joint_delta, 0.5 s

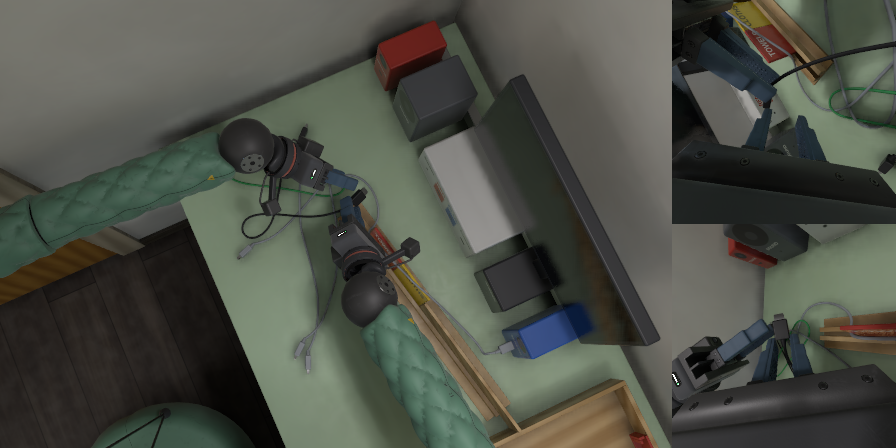R joints 47 46 -78 100 18 -30 -70, 816 -137 919, 67 44 -59, -18 -68 -71, 18. L joints 40 18 -54 78 -109 49 -155, 858 -104 919, 22 -74 -64, 22 68 -70, 34. Torso joints 910. Base. Camera 597 -188 2133, 15 5 -99, 43 -90 2

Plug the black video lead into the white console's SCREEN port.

R573527440521601298463482 L473488514482515447477500 B500500500
